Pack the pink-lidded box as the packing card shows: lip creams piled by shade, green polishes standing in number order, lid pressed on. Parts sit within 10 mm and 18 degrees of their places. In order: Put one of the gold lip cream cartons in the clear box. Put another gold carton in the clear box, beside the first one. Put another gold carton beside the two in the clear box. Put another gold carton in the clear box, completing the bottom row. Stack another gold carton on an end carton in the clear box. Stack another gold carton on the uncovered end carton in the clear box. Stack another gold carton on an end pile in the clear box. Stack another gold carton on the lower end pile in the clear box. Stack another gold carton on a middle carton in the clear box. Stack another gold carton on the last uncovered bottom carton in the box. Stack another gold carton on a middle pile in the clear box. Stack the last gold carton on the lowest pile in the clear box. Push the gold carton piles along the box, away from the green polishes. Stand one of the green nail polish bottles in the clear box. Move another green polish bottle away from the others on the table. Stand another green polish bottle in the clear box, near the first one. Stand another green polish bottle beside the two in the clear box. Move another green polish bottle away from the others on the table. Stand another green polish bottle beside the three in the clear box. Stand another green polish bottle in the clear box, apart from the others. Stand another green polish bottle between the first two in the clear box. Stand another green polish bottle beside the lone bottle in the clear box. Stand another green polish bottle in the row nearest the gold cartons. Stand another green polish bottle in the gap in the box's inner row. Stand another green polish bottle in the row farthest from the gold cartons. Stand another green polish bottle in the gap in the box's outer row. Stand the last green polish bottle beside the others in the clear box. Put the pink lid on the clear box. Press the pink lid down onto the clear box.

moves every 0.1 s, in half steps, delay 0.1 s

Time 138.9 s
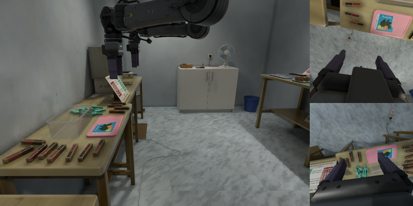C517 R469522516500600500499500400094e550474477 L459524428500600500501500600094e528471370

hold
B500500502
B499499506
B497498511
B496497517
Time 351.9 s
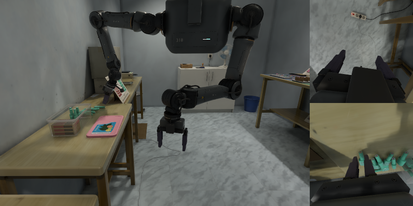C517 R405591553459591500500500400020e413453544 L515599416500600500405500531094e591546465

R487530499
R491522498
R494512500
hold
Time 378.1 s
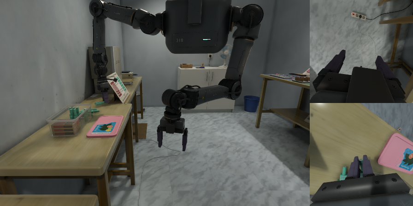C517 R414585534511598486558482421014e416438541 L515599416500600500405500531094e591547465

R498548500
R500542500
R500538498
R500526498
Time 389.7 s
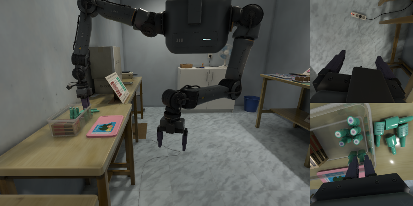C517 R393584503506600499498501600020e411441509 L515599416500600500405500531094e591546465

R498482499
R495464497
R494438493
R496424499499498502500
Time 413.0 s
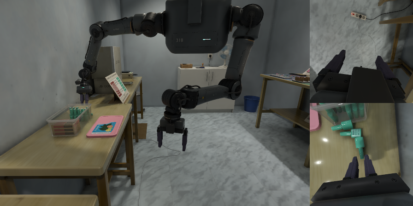C517 R373590543503591459400500494021e412469543 L515599416500600500405500531094e591546465

R501530487
R500522492
R500512494
R500504498
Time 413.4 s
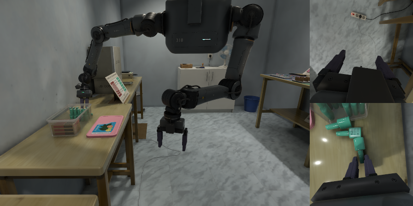C517 R373597540503591459400500494021e413473544 L515599416500600500405500531094e591546465

hold
hold
R500500500500502500497
R500500500500502500496
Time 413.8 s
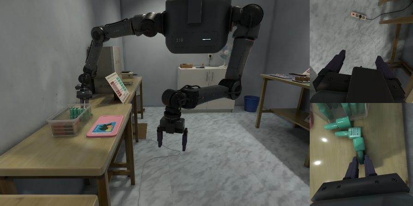C517 R373597540502591459400500494021e413474544 L515599416500600500405500531094e591546465

R500500500500500500500
hold
hold
R500500500500500500497
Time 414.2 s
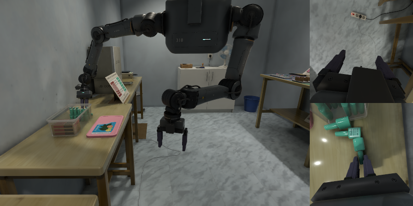C517 R373597540502591459400500494017e413473544 L515599416500600500405500531094e591546465

hold
R500500500500500500497
hold
hold
R500500500500500500496
R500500500500500500509
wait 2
R500496500
R500482500
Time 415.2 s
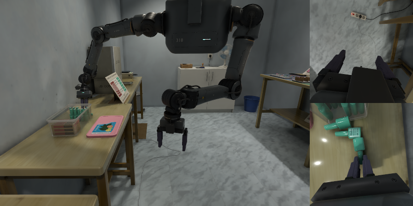C517 R373597540502591459400500494014e413474544 L515599416500600500405500531094e591546465

R500464500502500500500
R498442500
R498424499502500500500
R500414500504500499500
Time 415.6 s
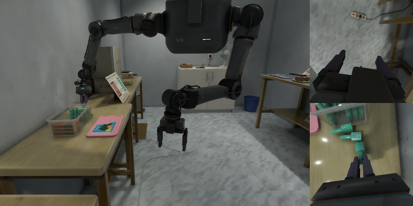C517 R373590540502592460400500494014e412466541 L515599416500600500405500531094e591546465

R503410495505506497500
R506414482510532489500
R508422467515558480500
R512438458521576476500
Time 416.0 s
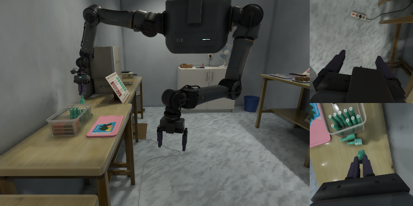C517 R373568537501594466401505512014e410449529 L514599416500600500405500531094e591546465

R515452453525588475500
R516464450523594478500e526428440
R516474450524594482500
R515482453524592488500
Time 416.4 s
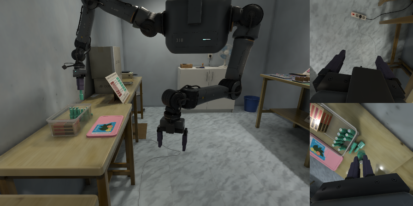C517 R377558527500599483432513573014e415430515 L515599416500600500405500531094e591546465

R513488455521586493500
R512494464517570496500
R508498475512552497500e507490480
R504500484506530499500e503496487
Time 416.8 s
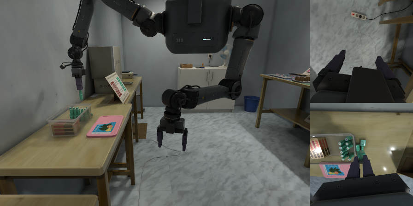C517 R379556518500600498485502599014e420422508 L515599416500600500405500531094e591546465

R502500493504514499500
hold
R500500500
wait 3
R502500485500500502500
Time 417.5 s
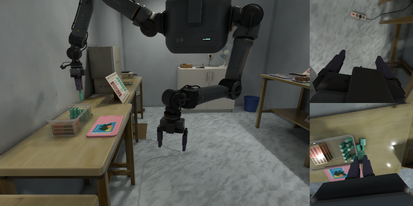C517 R380556517500600500495500600014e420421506 L515599416500600500405500531094e591546465

R509500469
R514500449499502504500
R513502439
R512510450499500502500
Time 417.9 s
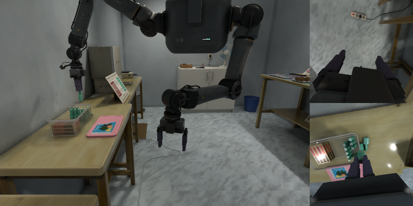C517 R381556510498600500496500600014e421420504 L515599416500600500405500531094e591546465

R509518469
R505526486
R501532496e486526493
R500544500
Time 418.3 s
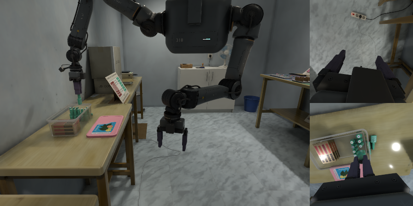C517 R383560503497600499496500600014e420422502 L515599416500600500405500531094e591546465

R498554500500500502500
R500554502
R500548500
R500544500
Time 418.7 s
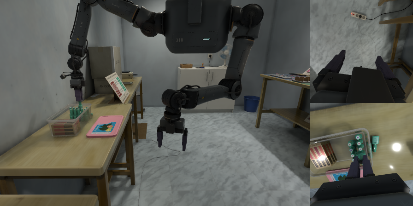C517 R383570503497600500496500600014e416431502 L515599416500600500405500531094e591546465

R500540500e488534501
R500534500
R500530500
R500520500
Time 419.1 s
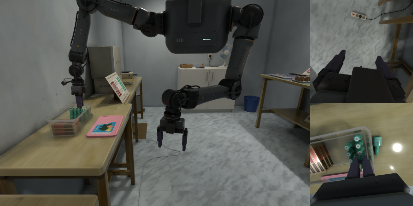C517 R383580503497600500496500600014e413439503 L515599416500600500405500531094e591546465

R500512500e495510514
hold
hold
hold
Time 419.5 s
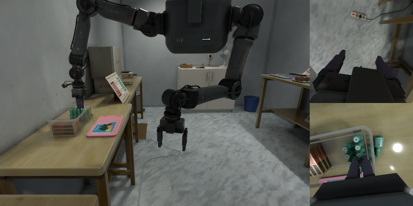C517 R383583503497600500496500600014e411441505 L514599416500600500405500531094e591546465

R500502500500500500514
R500502500500500500506
hold
hold
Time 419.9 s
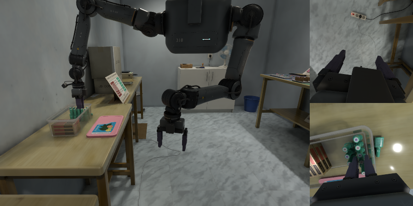C517 R383583503496600500496500600027e411442505 L514599416500600500405500531094e591546465

R500500500500500500497
hold
R500496500
R500480498
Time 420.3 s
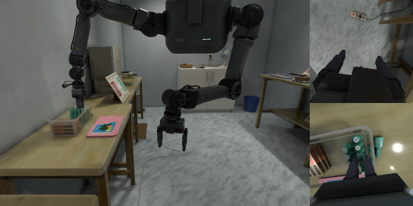C517 R383583503496600500496500600023e411442505 L515599416500600500405500531094e591546465

R501460496500500500497
R499434496
R493420504498502499500
R472444538489508499496e512462532
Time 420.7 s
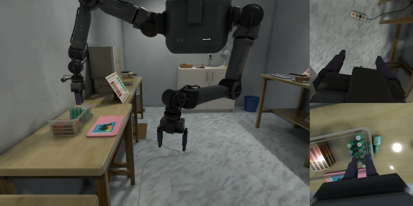C517 R383572502496600499496501600025e414434504 L515599416500600500405500531094e591546465

R454484578481514497500e491506564
R449518593478516495500
R457538581483514496500
R473548550489510499500
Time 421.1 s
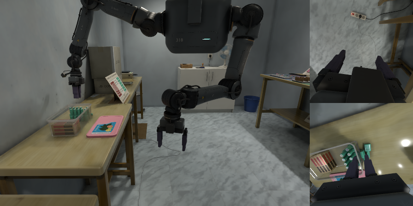C517 R374570518498599487507513599021e414433516 L514599416500600500405500531094e591546465

R487550522494504500500
R496536507
R499516502
R498504499
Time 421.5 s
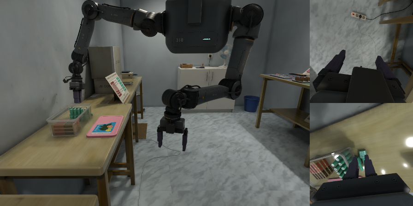C517 R371579523499598483510517598021e411444525 L515599416500600500405500531094e591546465

hold
hold
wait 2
R500510500500500500517
R500522498
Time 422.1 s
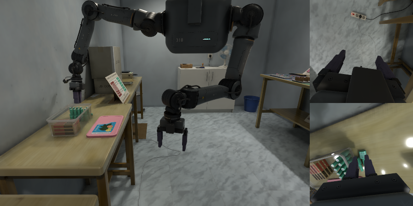C517 R371579523499598483510517598021e411444525 L515599416500600500405500531094e591546465

R501528498
R501528498
R500530500
R500530498
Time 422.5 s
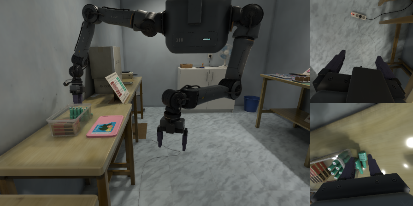C517 R371584522499598483510517598038e410449527 L515599416500600500405500531094e591546465

R501532496
R499534496
R499536496
R499534494
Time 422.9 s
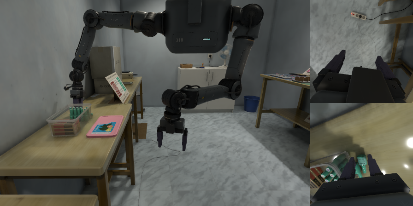C517 R371592521499598483510517598038e410456531 L515599416500600500405500531094e591546465

R500526494
R501518496
hold
hold
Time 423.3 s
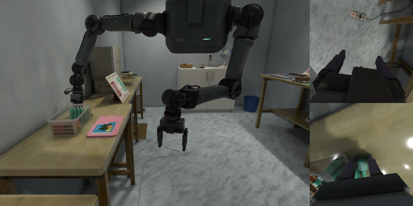C517 R371598520499598483509517598038e410462534 L515599416500600500405500531094e591546465

hold
R500500500500500500496
hold
hold
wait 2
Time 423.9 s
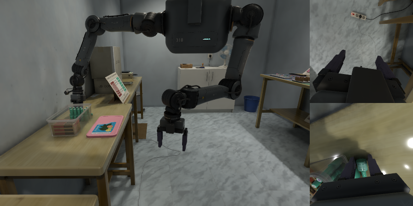C517 R371598520499599483510517598038e410462534 L515599416500600500405500531094e591546465

R500500500500500500496
hold
R500500500500500500496
hold
R500500500500500500496
R500488500
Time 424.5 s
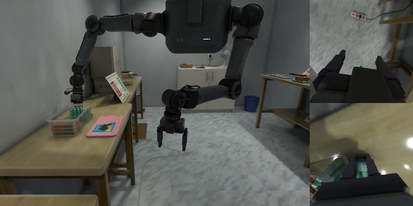C517 R371598520499599483510517598030e410462534 L515599416500600500405500531094e591546465

R500470500
R498442499
R498414499
R498392500e510406450
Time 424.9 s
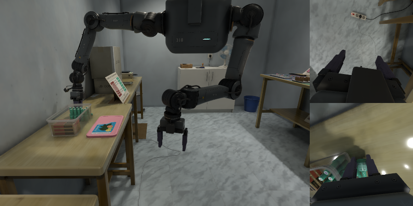C517 R371591520498599483510517598030e410455530 L515599416500600500405500531094e591546465

R500382500e521400451
R501398504500482500500
R503432514502448500500
R507472521501418498500
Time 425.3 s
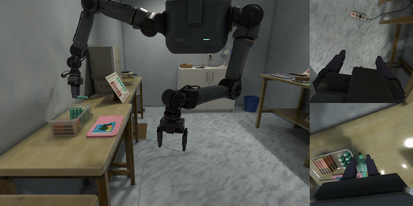C517 R371568520498599483504517598030e413435520 L514599416500600500405500531094e591547465

R508508525500402498500
R507548521498416499500
R503586512498452500500e475582508
R501598506500482500500e481582521
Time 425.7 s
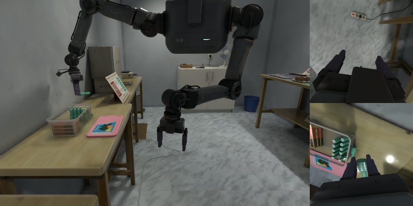C517 R372568525510598486444517581030e412439517 L514599416500600500405500531094e591547465

R501586504e489566538
R500568500500500502500e496548542
R500554498e498542533
R500546498e501538537
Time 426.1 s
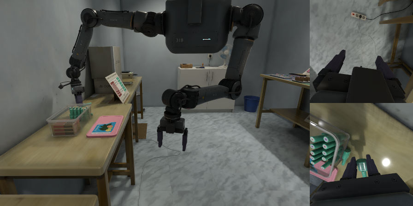C517 R372588526511598486438518576030e409455524 L515599416500600500405500531094e591546465

R498542500e504536540
R500532500e504532532
R500520502e503522522
R498510499
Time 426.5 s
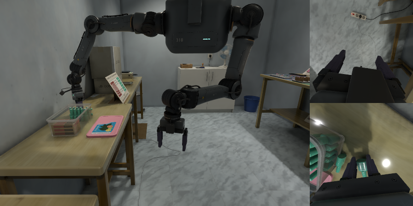C517 R372597526511598487438517576030e409463532 L515599416500600500405500531094e591546465

hold
hold
hold
R502500500500500500516
hold
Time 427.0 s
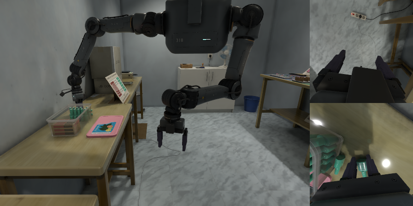C517 R372598526511599487438517576030e410464533 L515599416500600500405500531094e591546465

hold
hold
hold
hold
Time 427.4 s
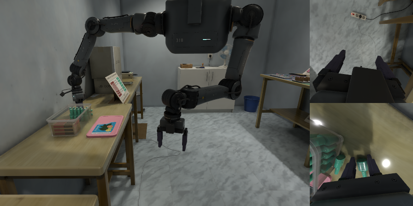C517 R372598526511599487438517576042e410464533 L515599416500600500405500531094e591546465

R500490500
R500472500
R498448499
R498424500
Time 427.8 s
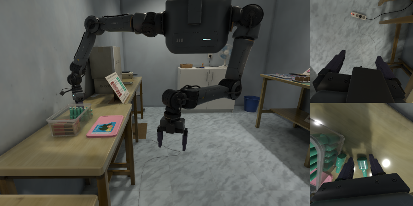C517 R372595526511599487438517576046e409461531 L515599416500600500405500531094e591546465

R500404500
R500392500
R503412503500516498500
R510452508501546498500
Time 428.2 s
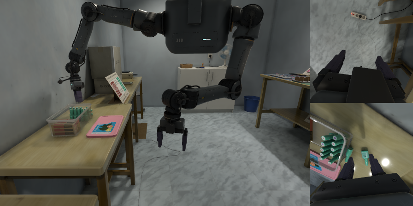C517 R372575526510599487438517576046e411443522 L515599416500600500405500531094e591546465

R517488512503574497500
R518510516501590498500
R518516516500598498500e506496532
R518516514497600497500
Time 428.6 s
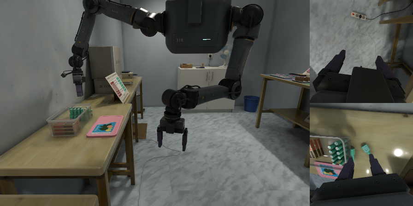C517 R375570528504599484483516597046e413436527 L515599416500600500405500531094e591547465

R518512514493598496500
R518512516491598496500
R518512516490598494500
R518512514488598493500
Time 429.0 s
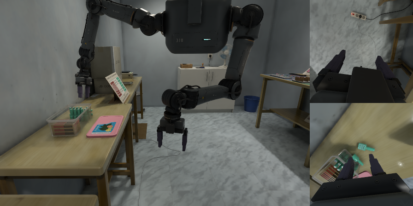C517 R379573532493598481555520581046e415435534 L515599416500600500405500531094e591547465

R518512514484598494500
R518512514480596493500e503508522
R518514516477596491500
R518512516477596489500
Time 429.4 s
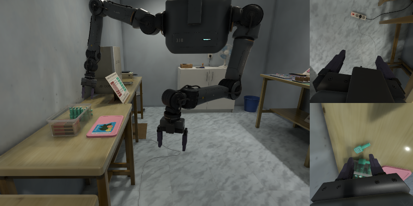C517 R383575535483596478596521519046e416436540 L515599416500600500405500531094e591547465

R518510514475592490500
R518512514473586490500
R515510511475574492500
R510508508480558493500
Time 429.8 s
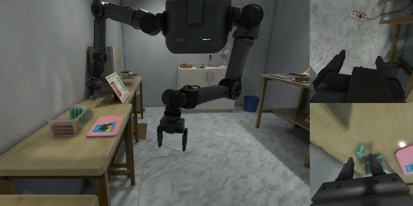C517 R387578538473593475585511449046e417439545 L515599416500600500405500531094e591547465

R506504507486540495500
R503502503493522498500
R502502501498508499500
hold
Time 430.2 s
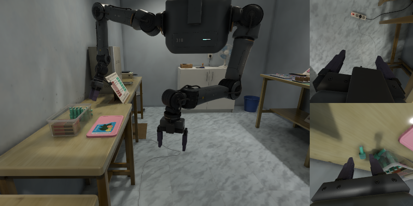C517 R389579540468591475564501423046e417441547 L515599416500600500405500531094e591546465

R500500500500500500500
hold
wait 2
R498510499500500500496
R495520497
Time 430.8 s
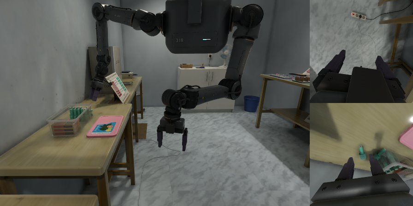C517 R389579540469591474563500423046e417441547 L515599416500600500405500531094e591547465

R495526495
R497528495500502500500
R495530495
R495530495500502500496
